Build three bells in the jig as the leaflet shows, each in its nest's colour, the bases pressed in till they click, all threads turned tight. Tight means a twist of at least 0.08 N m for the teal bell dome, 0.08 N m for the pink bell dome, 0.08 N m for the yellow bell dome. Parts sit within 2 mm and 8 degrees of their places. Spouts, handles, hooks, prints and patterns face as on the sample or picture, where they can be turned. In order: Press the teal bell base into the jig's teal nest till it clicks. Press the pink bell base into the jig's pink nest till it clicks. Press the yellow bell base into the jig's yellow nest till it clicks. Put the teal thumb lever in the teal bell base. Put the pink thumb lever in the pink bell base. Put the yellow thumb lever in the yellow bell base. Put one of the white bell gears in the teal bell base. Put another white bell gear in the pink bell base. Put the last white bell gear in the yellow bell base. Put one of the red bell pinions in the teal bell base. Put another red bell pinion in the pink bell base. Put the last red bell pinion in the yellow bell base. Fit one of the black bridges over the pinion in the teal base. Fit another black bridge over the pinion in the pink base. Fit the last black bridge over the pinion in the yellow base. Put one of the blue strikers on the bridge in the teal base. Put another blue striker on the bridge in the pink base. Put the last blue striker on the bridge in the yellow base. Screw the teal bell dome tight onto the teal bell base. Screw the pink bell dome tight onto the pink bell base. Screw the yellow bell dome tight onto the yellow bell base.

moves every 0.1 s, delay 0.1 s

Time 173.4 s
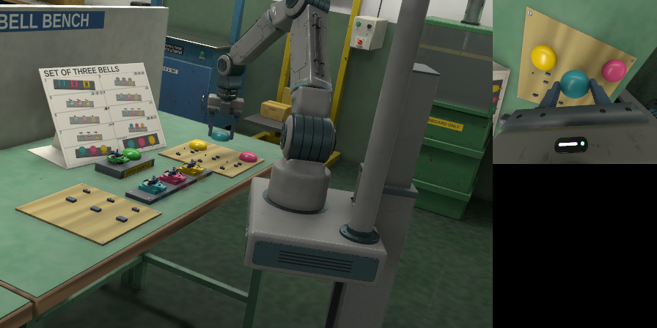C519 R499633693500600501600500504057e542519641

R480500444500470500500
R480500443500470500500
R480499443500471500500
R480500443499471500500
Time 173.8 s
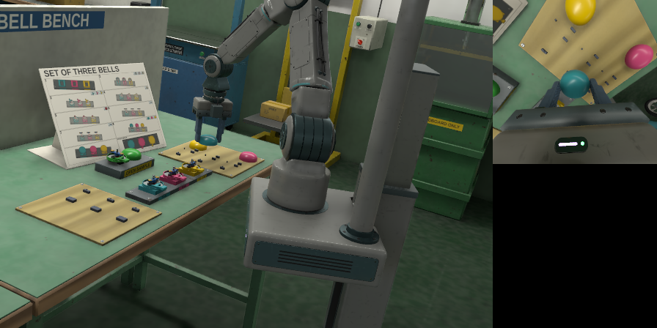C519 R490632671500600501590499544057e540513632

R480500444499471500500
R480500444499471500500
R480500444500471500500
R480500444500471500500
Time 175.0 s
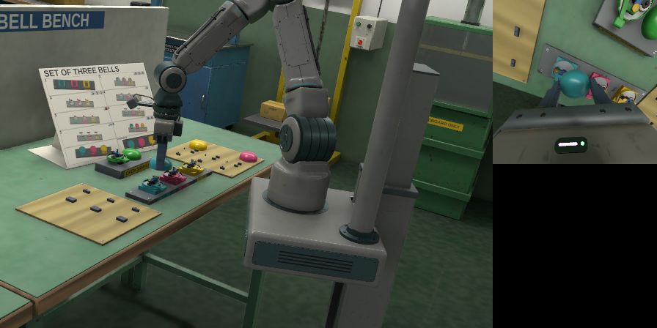C519 R463633606501600501490499599057e522514626

R498505492499494500500
R500502498
hold
hold
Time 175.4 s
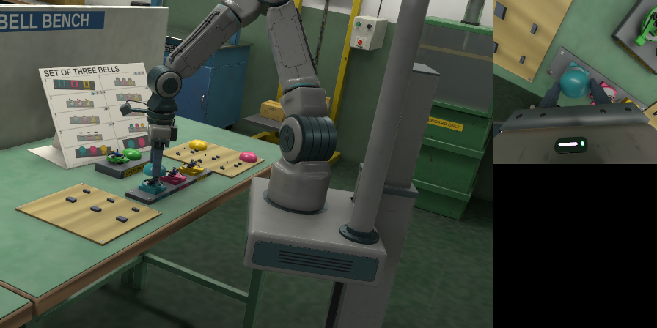C519 R461635602500600501478500598057e518516627

R499506500
R499511500
R500512500
R501509500
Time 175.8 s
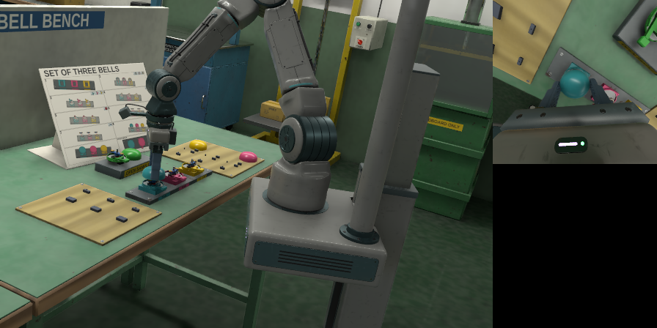C519 R461638602500600500478500598057e517517628

R500507500
R499505500
R500504500
R500503500
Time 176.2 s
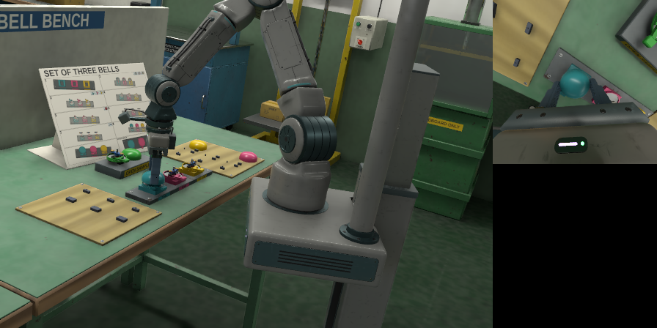C519 R461641602500600500478500598057e514519628

R500502500
hold
hold
R500501500500514500504
R500501500500529500500
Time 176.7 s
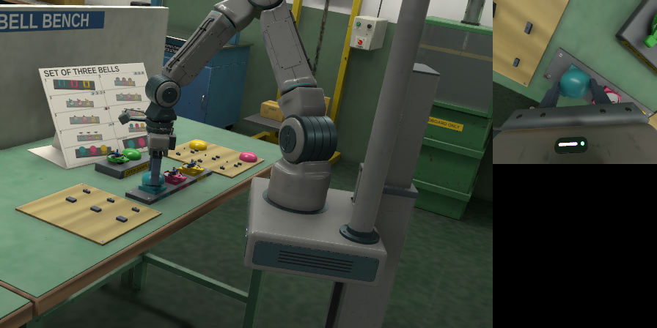C519 R461641602500600501479500598057e514519628

R500501500500544500500
R500501500500554500500
R500501500500559500500
R500501500500560500500
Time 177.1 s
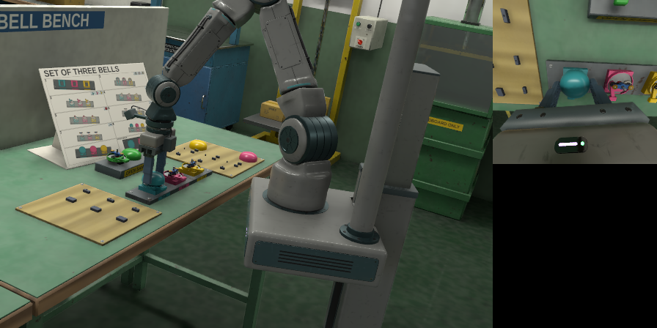C519 R461641602500600500542500591057e513515621

R500501500500560500500
R500501500500560500500
R500501500500560500500
R500501500500560500500
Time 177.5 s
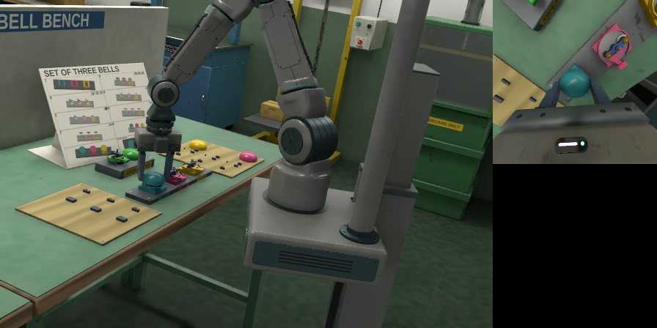C519 R461641602500600500595500530057e511512612

R500501500500560500500
R500501500500560500500
R500501500500559500500
R500501500500559500500
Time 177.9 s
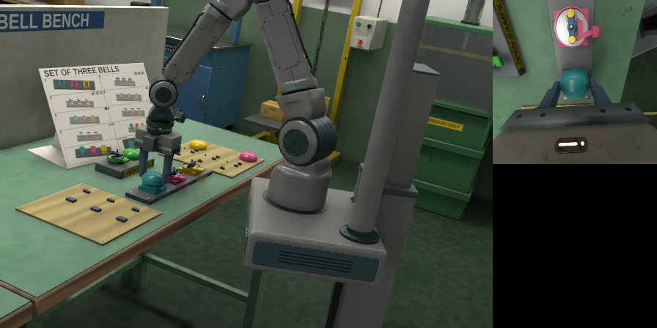C519 R461641602500600501586500449057e510510604

R500501500500560500500
R500501500500560500500
R500501500500560500500
R500501500500559500500
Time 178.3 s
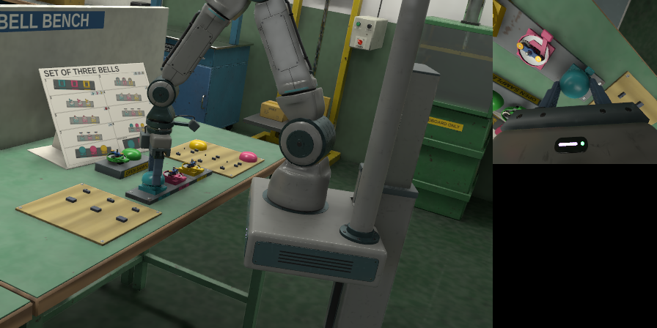C519 R461641602500600500521500402057e509509597

R500501500500559500500
R500501500500560500500e498500489
R500501500500560500500
R500501500500560500500
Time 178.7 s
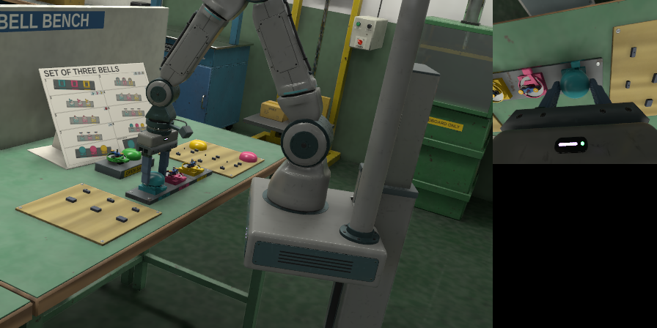C519 R461641601500600500441500419057e507509591

R500501500500559500500
R500501500500559500500
R500501500500559500500
R500501500500560500500
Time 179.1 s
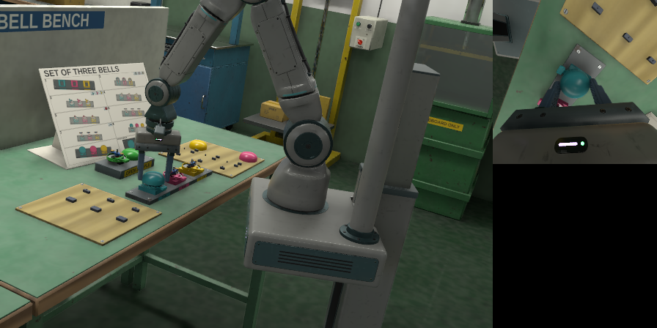C519 R460641601500600500401500489057e506509585

R500501500500560500500
R500501500500560500500
R500501500500559500500
R500501500500559500500
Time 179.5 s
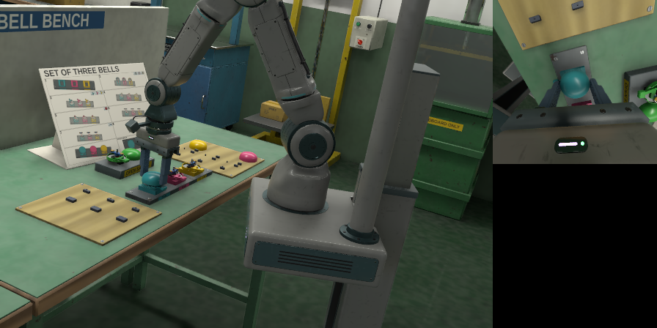C519 R460641601500600499425500566057e505510579

R500501500500559500500
R500501500500560500500
R500501500500560500500
R500501500500558500500
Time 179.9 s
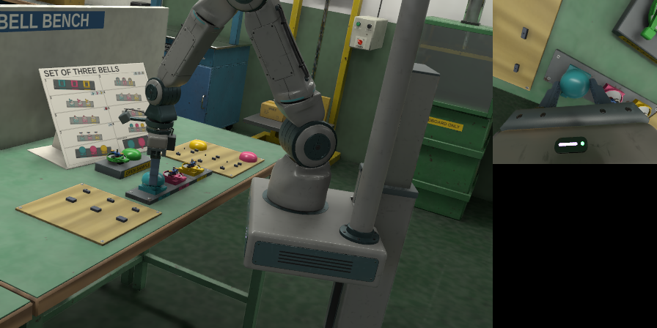C519 R460641601499600499499501600057e503511571

R501501500500550500500
R501501500500539500500e494509476
R500501500500522500500
hold
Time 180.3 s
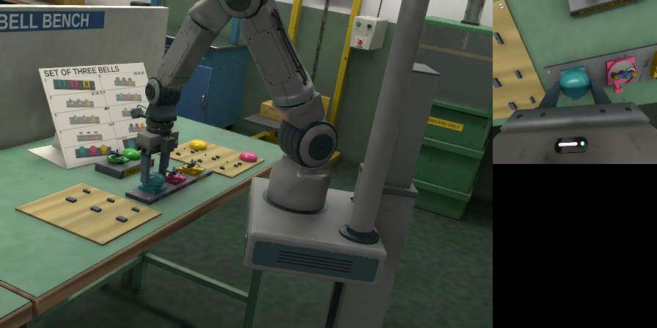C519 R460641601499600499559501581057e501514563

R500501500500501500500
hold
hold
R500501500500499500510
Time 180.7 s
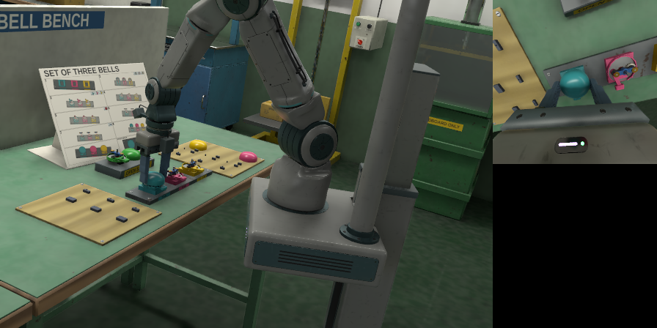C519 R460641601499600499562501579057e500515561

R500501500500499500509
hold
hold
R501500500500488500500e499502496
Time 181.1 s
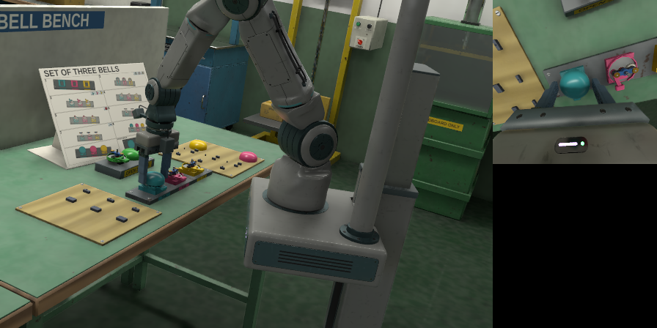C519 R460641601499600499561501579066e500515561

R501500500500466500500
R501500500500448500500
R500500501500441500500
R500500500500441500500
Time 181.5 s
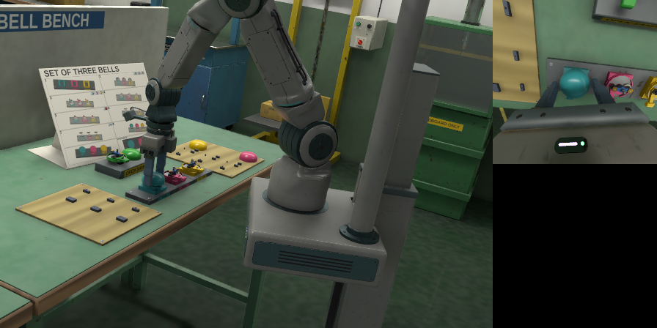C519 R461641601499600499515501599066e500514563

R499500499500441500500
R500499500500441500500
R500499501500440500500
R500500500500440500500
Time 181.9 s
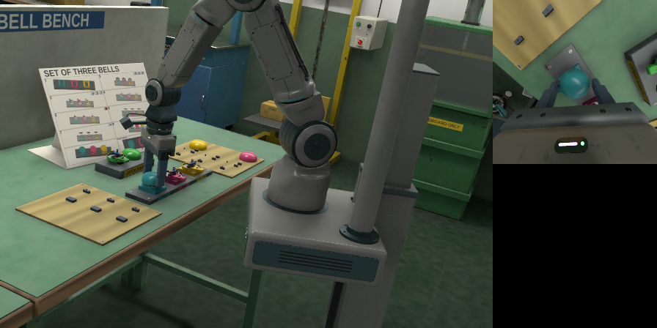C519 R460641601499600500437500578066e502511571

R500500500500441500500
R500500500500441500500
R501500500500441500500
R500500500500441500500
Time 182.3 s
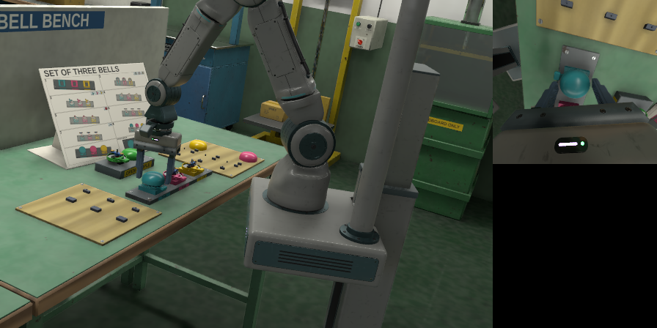C519 R460641601499600500400499506066e504510578

R500500500500441500500
R500500500500440500500
R500500500500440499500
R500499500500441499500
